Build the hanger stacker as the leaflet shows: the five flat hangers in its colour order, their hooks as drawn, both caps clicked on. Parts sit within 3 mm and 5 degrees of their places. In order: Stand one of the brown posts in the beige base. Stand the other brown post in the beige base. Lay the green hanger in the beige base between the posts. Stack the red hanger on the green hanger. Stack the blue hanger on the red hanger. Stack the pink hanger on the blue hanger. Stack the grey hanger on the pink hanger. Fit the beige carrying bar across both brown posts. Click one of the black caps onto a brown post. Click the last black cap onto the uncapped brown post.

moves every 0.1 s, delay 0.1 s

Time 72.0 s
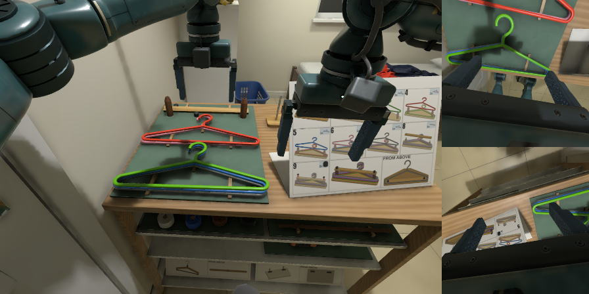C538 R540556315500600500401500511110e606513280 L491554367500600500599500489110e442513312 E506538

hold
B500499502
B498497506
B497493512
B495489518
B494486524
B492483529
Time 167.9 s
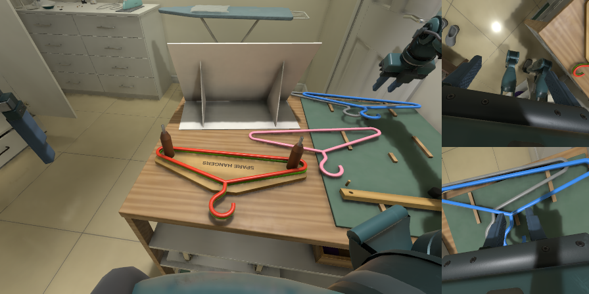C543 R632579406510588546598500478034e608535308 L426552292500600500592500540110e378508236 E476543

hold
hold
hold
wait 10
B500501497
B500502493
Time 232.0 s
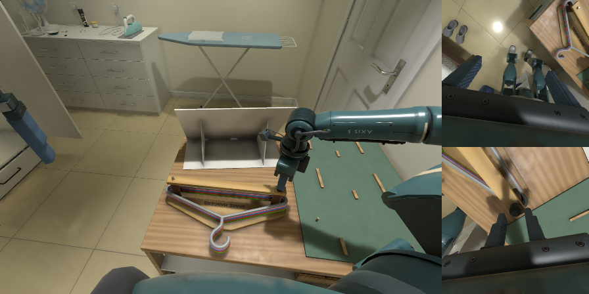C543 R544623341500600500548500588031e608546307 L426552292500600500592500540110e378508236 E476543

R500500500500500500469
hold
hold
hold
hold
hold
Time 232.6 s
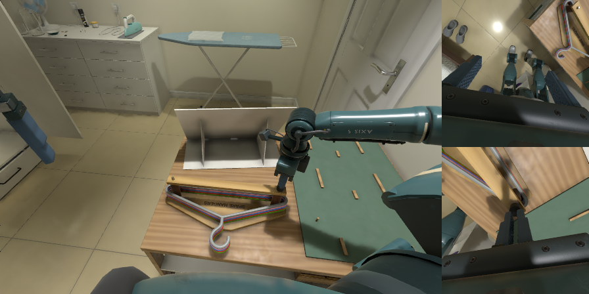C543 R544623341500600500548500588003e608546307 L426552292500600500592500540110e378508236 E476543

R500501500
R500505500
R500509500
R500511500
R500512500
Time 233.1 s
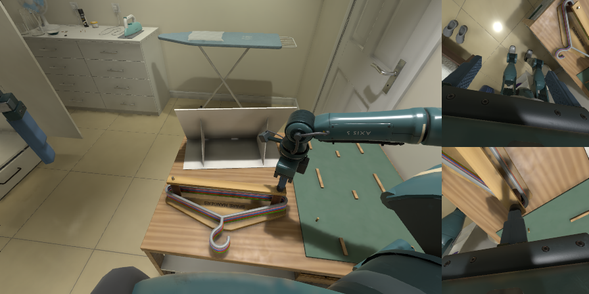C543 R544625341500600500548500588000e608546308 L426552292500600500592500540110e378508236 E476543

R500515500
R501519500
R501519500
hold
hold
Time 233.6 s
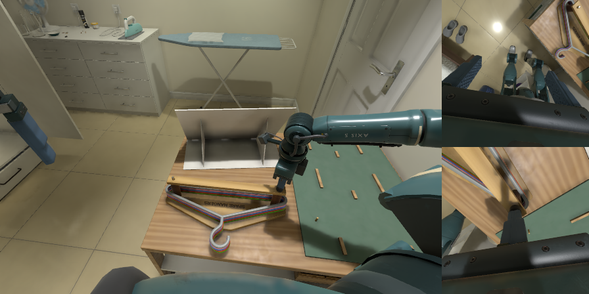C543 R544626342500600501548499588000e607547309 L426552293500600500592500540110e378508237 E476543

hold
R501508500
R502496500499500500538
R512486497499499500500
R524478492500498500500
R537484486500496500500
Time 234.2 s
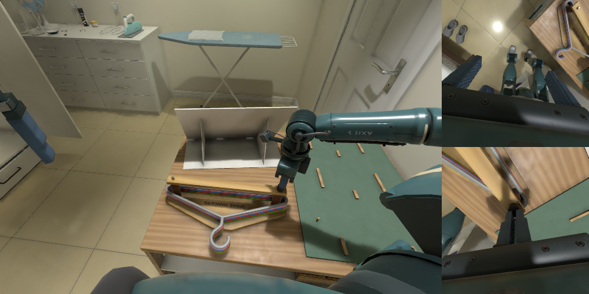C543 R546623340500600500548500588010e609545305 L426552292500600500592500540110e378508235 E476543

R546496484500495500500
R550503484500495500500
R551503483500495500500
R551503482500495500500e518489455
R550505483500495500500
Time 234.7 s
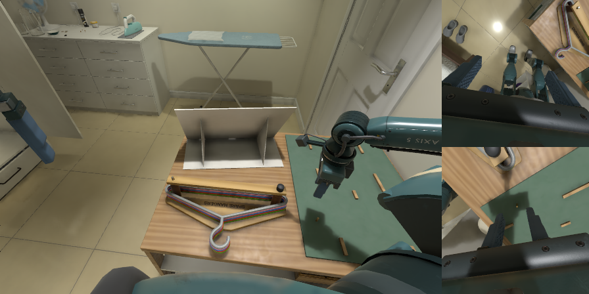C543 R570620333501600500540500592038e622539284 L426552292500600500592500540110e378508236 E476543

R550507483500495500500
R550508482499495500500
R550510482499495500500
R549511482500495500500e502493472
R548512482500495500500e501495476
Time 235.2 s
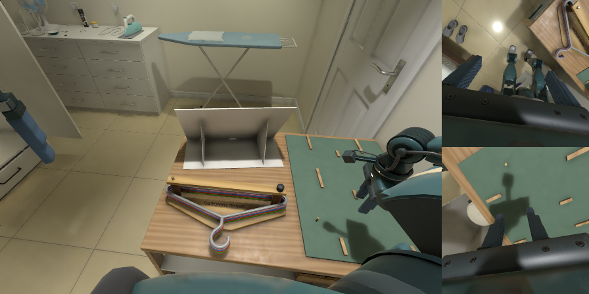C543 R597624324500600500531500595038e626533264 L426552292500600500592500540110e378508236 E476543

R548513482500495500500e500496481
R548515481500495500500e500497484
R548516481500495500500e500501486
R547516482500495499500
R547516482500495499500
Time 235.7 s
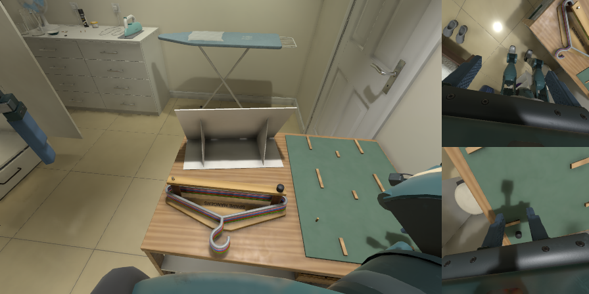C543 R624632314500600500523500597038e627531254 L426552292500600500592500540110e378508236 E476543

R547516481500495500500
R546516482500495500500
R540515484500495500500
R532512488500496500500e501515499
R518506493
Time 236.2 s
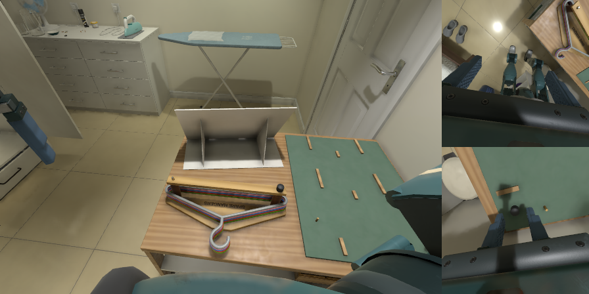C543 R648641304500600500514500599038e627535252 L426552292500600500592500540110e378508236 E476543

R506502497500499499500
hold
hold
hold
hold
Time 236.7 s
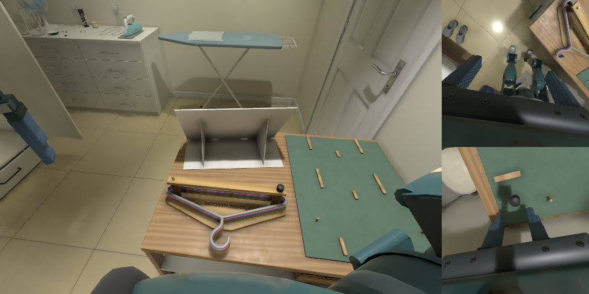C543 R653642303500600500512500599038e627538251 L426552292500600500592500540110e378508236 E476543

R499509501
R499519501
R498524501
R498524501
R497521500
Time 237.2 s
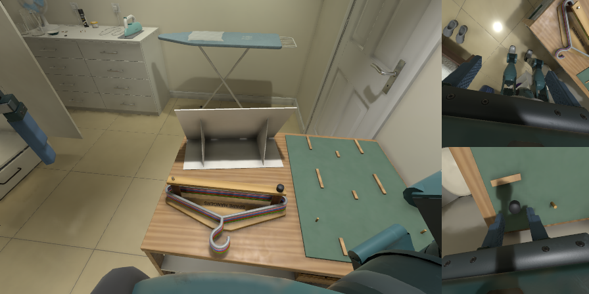C543 R652650303500600500512500599038e627541255 L426552292500600500592500540110e378508236 E476543

R497516500
R499508500
hold
R500500500
hold
R500500500500500500462
hold
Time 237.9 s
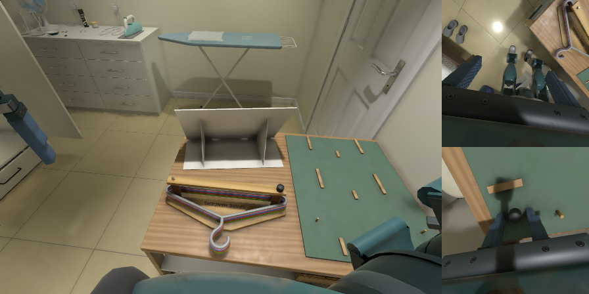C543 R651656303500600500512500599038e627545259 L426552292500600500592500540110e378508236 E476543

hold
hold
hold
hold
R500498500
R499488500
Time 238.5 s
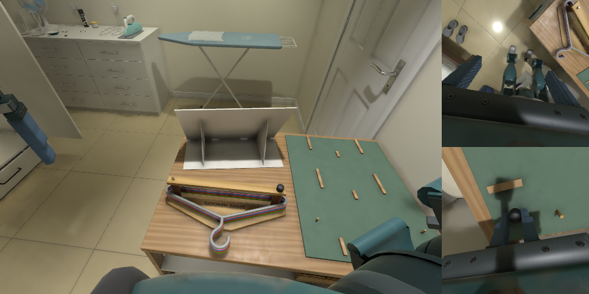C543 R651656303500600500512500599020e627545259 L426552292500600500592500540110e378508236 E476543

R497477501
R485472503500501500500e500481486 Le501500500
R469473506500502500500e500480486 Le501500500
R457479509500503500500e499481493
R450484511500503500500e499484499
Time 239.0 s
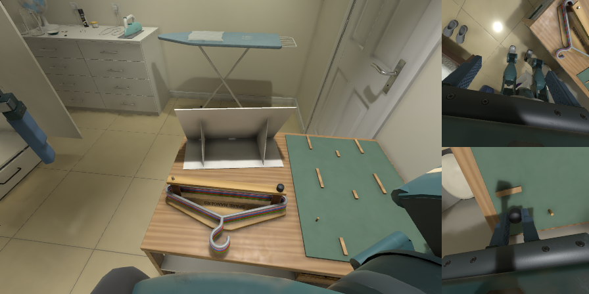C543 R645644304501600500513500599020e627536253 L426552292500600500592500540110e378508236 E476543

R446486512500503501500e499489502
R446486511500503501500e499493505
R446487511500504500500e500496506
R446487511500504500500e500501510
R446487512500504501500e501503512
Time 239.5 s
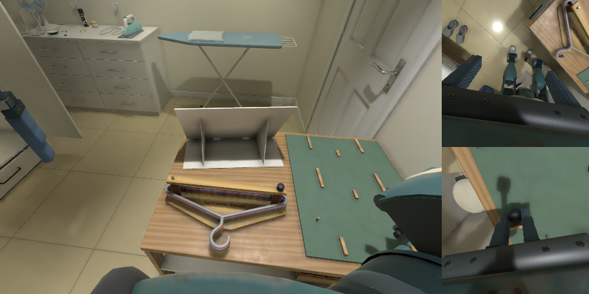C543 R616636310501600500519500598020e627530255 L426551292500600500592500540110e378508236 E476543

R446487512500503501500e500506518
R446486512500503500500e500506522
R446487510500504500500e498509527
R446487512500504500500e498512530
R446489512500504500500
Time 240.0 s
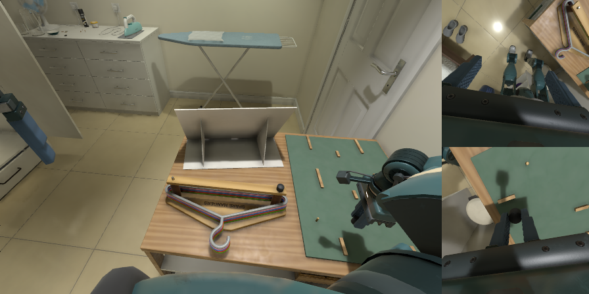C543 R587629316501600500525499597020e626534265 L426552292500600500592500540110e378508236 E476543

R446490512500503501500
R445491513500503501500
R445492513500504500500
R445493513500504500500
R446495514500503500500
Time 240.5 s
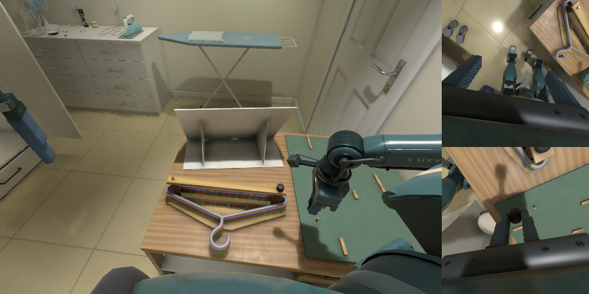C543 R558623322501600500531500595020e620541289 L426552292500600500592500540110e378508236 E476543

R446496514500503500500
R445497514500504500500
R445498514500504501500e456507542
R445499515501503501500e453504538
R445500515501503500500
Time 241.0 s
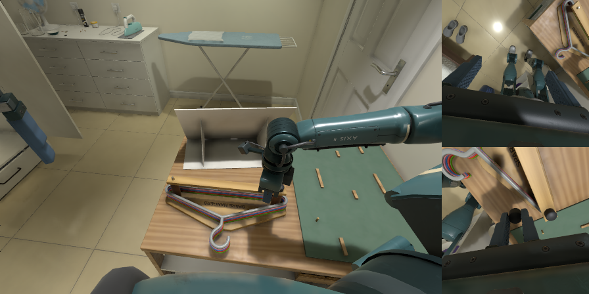C543 R528621329501600499538500593020e599547315 L426552292500600500592500540110e378508235 E476543

R446501514500503500500
R446502515500503500500
R445502515501503501500
R445502515501503501500
R446502515501503500500
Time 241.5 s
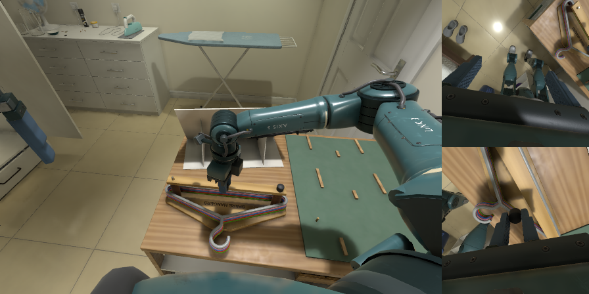C543 R498621337501600500543500590020e571551330 L426552292500600500592500540110e378508236 E476543

R447502515501503500500
R452501514501503501500
R461501512500502501500
R478501507
R493501502
